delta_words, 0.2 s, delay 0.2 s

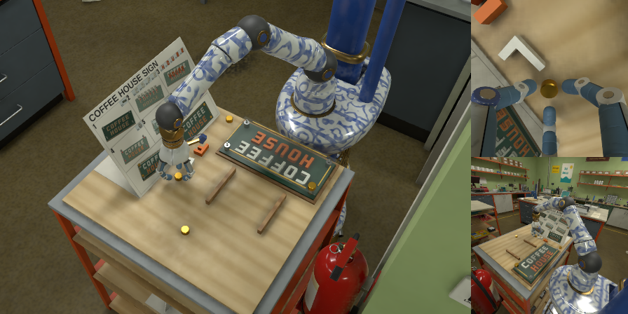R -165 1170 858, 0 100 0, -5 0 -100, 38, tips 0 -27 146, 23 13 146, -24 14 146. Base. Camera 1209, 1 79 62, 100 -1 0

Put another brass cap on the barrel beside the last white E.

R down 11 away 1 tipaway 0 close 1t500500500i500500500m500500500 B500500500
